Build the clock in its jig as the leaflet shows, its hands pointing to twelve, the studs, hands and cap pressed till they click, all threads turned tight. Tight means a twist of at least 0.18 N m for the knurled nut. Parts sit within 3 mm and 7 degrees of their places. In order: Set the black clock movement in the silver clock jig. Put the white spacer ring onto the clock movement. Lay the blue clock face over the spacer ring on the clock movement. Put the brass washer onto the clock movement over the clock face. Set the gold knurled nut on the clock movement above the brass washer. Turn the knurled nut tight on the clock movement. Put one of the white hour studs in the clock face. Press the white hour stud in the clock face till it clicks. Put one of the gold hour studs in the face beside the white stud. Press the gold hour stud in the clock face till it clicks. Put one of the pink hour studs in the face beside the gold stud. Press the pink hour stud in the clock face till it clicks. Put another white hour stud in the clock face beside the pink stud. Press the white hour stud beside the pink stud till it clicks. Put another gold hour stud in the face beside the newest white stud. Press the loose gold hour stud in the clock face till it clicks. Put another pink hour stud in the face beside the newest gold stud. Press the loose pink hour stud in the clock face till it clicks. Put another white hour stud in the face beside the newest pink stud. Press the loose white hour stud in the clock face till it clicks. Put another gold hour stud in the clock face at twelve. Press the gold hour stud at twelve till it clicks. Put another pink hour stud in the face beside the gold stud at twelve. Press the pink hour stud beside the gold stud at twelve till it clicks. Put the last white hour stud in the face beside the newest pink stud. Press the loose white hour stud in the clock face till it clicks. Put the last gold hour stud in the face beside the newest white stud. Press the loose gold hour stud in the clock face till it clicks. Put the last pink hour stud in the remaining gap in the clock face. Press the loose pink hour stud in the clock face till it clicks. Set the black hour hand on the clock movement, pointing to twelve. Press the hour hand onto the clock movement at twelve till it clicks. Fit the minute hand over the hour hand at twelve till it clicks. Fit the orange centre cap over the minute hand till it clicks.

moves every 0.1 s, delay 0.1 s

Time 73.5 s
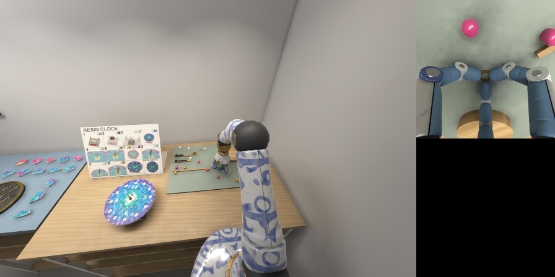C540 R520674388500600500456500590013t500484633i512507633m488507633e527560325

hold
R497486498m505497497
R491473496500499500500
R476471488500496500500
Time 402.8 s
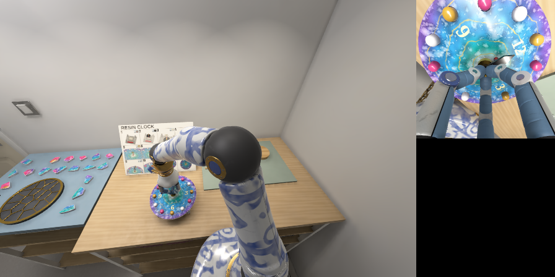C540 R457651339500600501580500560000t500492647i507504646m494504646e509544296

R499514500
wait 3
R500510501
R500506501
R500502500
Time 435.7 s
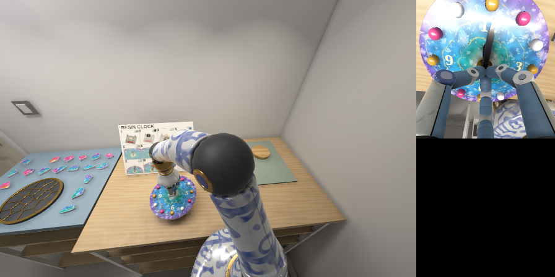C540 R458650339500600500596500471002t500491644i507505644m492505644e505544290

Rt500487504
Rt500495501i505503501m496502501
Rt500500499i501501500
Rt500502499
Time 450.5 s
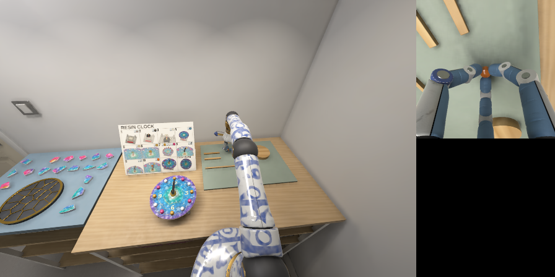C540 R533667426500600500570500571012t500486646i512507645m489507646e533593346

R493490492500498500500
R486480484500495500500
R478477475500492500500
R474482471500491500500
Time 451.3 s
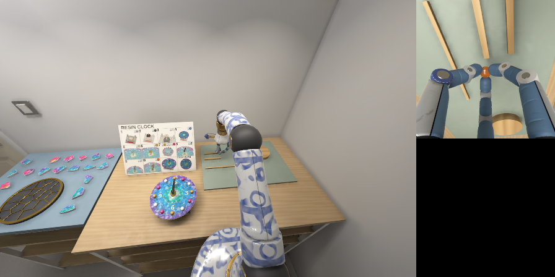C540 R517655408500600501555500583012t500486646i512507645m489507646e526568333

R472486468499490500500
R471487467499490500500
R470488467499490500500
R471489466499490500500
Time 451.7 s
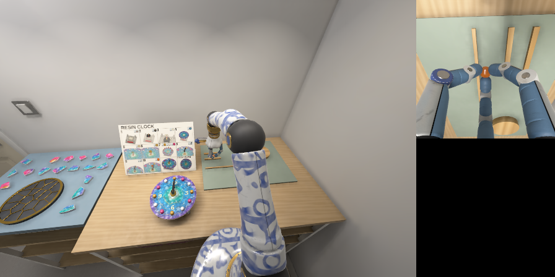C540 R505650394500600501542499591012t500486646i512507645m489507646e523557322

R471490467499490500500
R470491467499489500500
R470492467499489500500
R471493466500490500500
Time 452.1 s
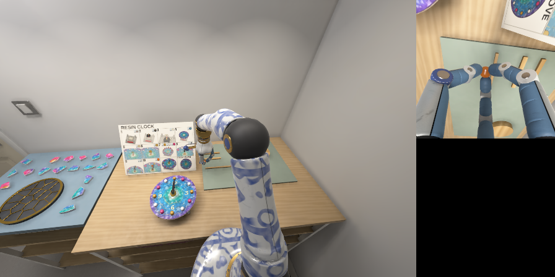C540 R492646379500600500527500596012t500486646i512507645m489507646e520550312

R471494466500490500500
R470495466499490501500
R470496466499490501500
R470497465499490500500
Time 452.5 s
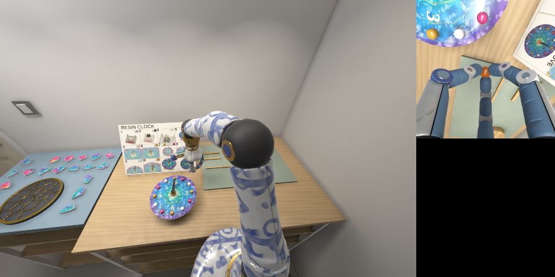C540 R480643365500600500513500599012t500486646i512507645m489507646e518545303

R470498465499490500500
R469498466499490500500
R470497467500490500500i496499499m503498499
R470499467500490500500
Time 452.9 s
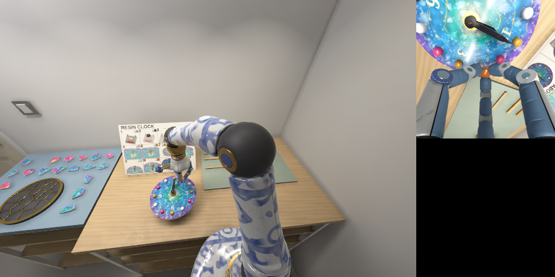C540 R467642350500600500497500600012t500486646i512507645m489507646e515543297

R475504472499492501500
R482509479499494501500
R491507488
R497502496500498500500
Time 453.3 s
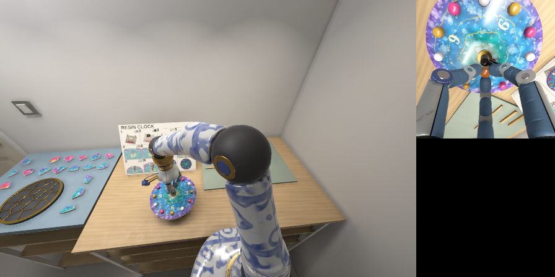C540 R458645339500600500487500599012t500486646i512507646m488507646e512543294

R500500500
Ri497497498
hold
R500503500
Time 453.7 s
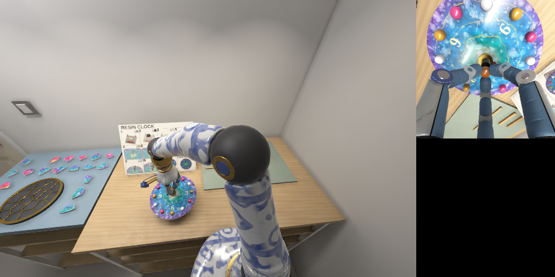C540 R457645339500600500486500599012t500486646i512507646m488507646e512543294

R500506501
R500506501
R501504500
R501502499
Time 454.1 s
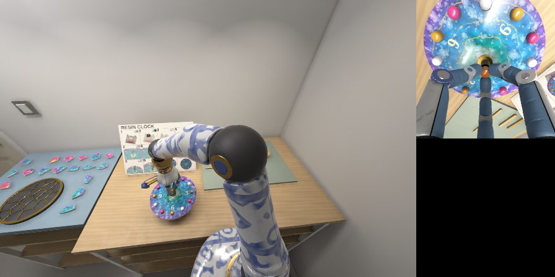C540 R457647339500600500486500599012t500486646i512507646m488507646e511543295

R500502500
hold
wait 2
R500500500t500505498i494497497m506497497
R500501500t500512494i485492491m515492491
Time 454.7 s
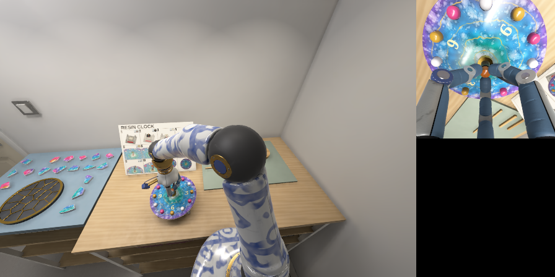C540 R457648339500600500486500599012t500486646i512507646m488507646e511544295

Rt500519489i476487483m524487483
Rt500520488i475485481m525486481
R500502500
R500504500
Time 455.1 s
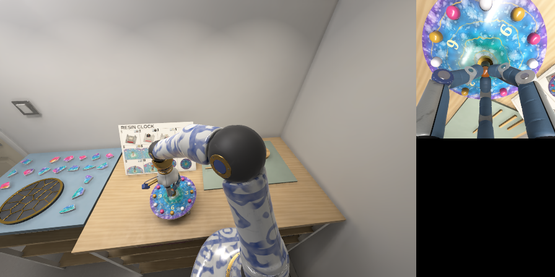C540 R457648339500600500486500599008t500488645i510506645m490506645e511544295

R500508500t500512494i482489487m518490487
R501510499t500508496i487492491m514492491
R501512499t500504498i492495495m509495495
R500513499t500499500i497498498m504498498
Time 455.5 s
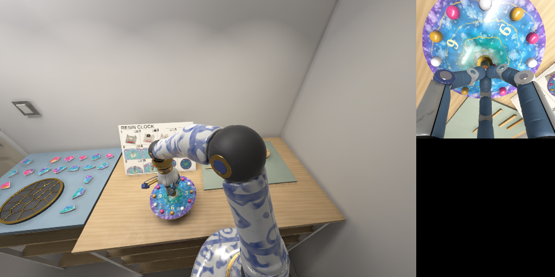C540 R457648339500600501486499599002t500492643i508505644m492505643e511544295

R500514499t500498502i499499500m501499500
R500515499
R500517499
R500518500
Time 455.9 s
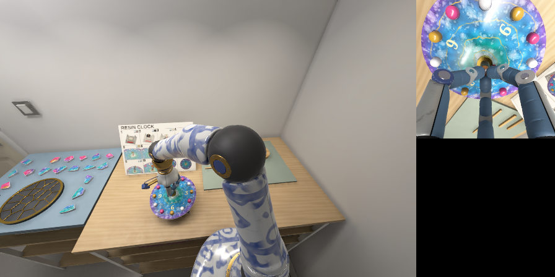C540 R457648340499600501486499599003t500490643i508505643m492505643e510544296

R500519500
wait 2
R500514500
R500509500
R500505500
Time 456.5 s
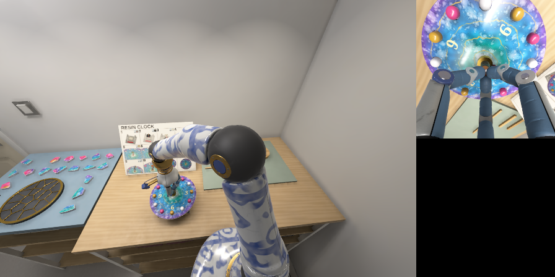C540 R457648339499600501486499599003t500491643i508506643m492505643e511544296

R500501500t500499501m501499500
R500501500t500499500i500500499
Rt500500499i500500499m500500499
Rt500499499i501501499m499501499
Rt500498500i502501500m498501500
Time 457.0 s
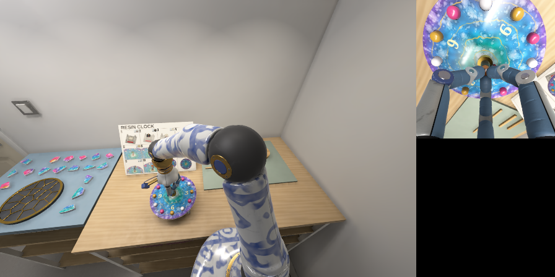C540 R457647339500600500486500599004t500490643i508506643m491505643e511543295

Rt500497500i503502500m497502500
Rt500497501
Rt500497501m497501500
R500499500t500497501m499500500
R501491500
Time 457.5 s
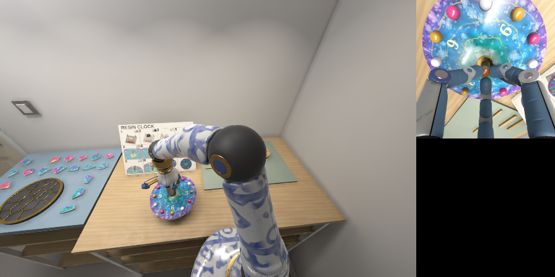C540 R457648339500600500486500599011t500487643i511508643m488507643e511544295

R500485500i501500501m500500501
R500488500t500497501i503501502m497502502
R500496500t500496502i505502503m496503503
Rt500496502i505502502m495503502
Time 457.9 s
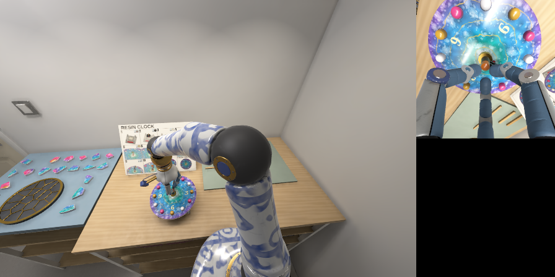C540 R457643339500600500486500599015t500484644i513508644m487508644e512543293

Rt500497502i504502502m496502502
R501498500t500495501i505503501m495503501
R504488502t500490501i509505501m491505501
R509477504t500486500i513507500m488507500
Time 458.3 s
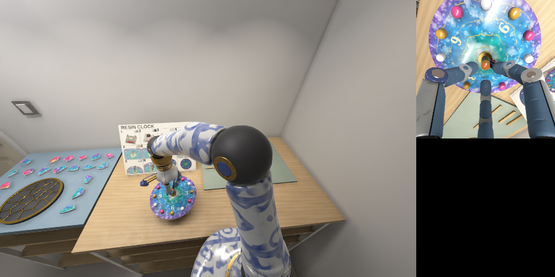C540 R458642339500600500486500599027t500478646i519511646m481511646e513542293

R521476508t500488500m489506500
R531482513i507504500m493504500
R537487516
R538488516
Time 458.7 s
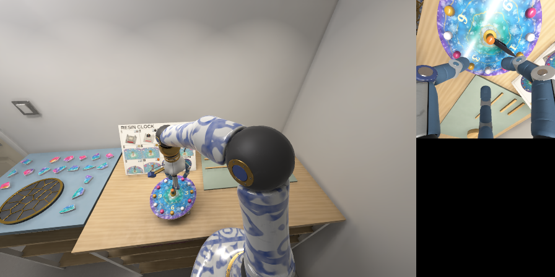C540 R467634343499600500486500599054t500465646i530517646m470517646e518540289

R538490516
R539492516
R539495516
R538497516
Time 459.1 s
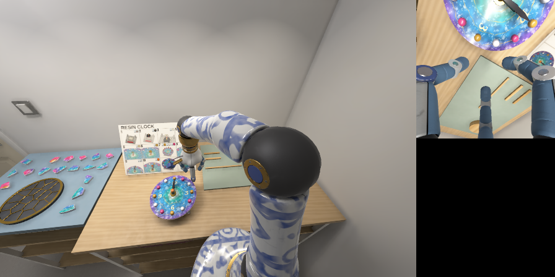C540 R484630350499600500485500599055t500464646i531518646m469518646e524538286

R539497516
R537498515500501499500
R523499509
hold
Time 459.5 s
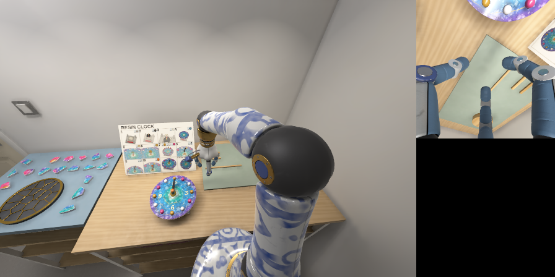C540 R499629356499600500486500599055t500464646i531518646m469518646e527538286

R500500500
hold
hold
hold
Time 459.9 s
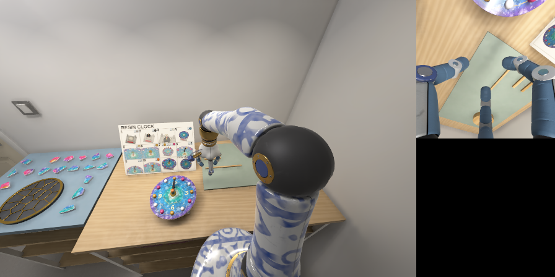C540 R500629357500600500486500599055t500464646i531518646m469518646e527538286

hold
hold
hold
hold
